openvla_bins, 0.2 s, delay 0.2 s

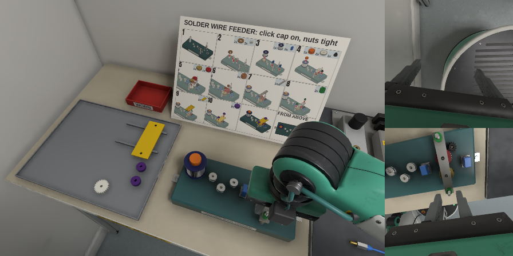R 150 162 442, 3 60 80, 95 24 -21, 30. L -406 589 827, 7 47 88, 91 33 -25, 110. Camera 1434, -3 -60 -80

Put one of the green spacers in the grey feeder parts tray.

128 132 134 128 128 128 69 128 128 128 128 128 128 255
